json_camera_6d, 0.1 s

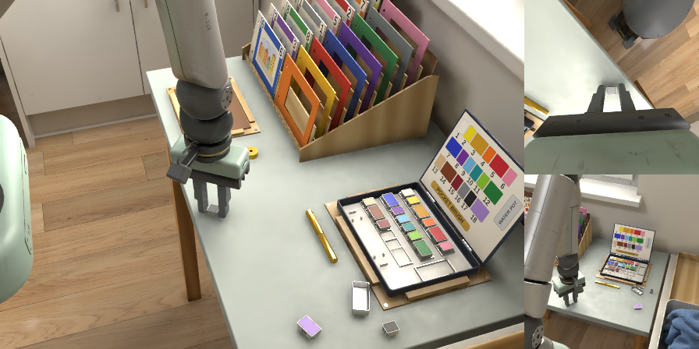R -79 51 1000, 0 74 67, -95 -21 24, 25. Base. Camera 726, 0 -74 -67
{"arm": {"position": [-0.079, 0.051, 1.000], "rotation": [-0.321, 0.636, -0.701, -0.947, -0.214, 0.240], "gripper": 0.025}, "base": [0.000, 0.000, 0.000]}

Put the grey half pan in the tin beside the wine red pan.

{"arm": {"position": [-0.079, 0.051, 1.000], "rotation": [-0.322, 0.636, -0.701, -0.947, -0.214, 0.240], "gripper": 0.016}, "base": [0.000, 0.000, 0.000]}
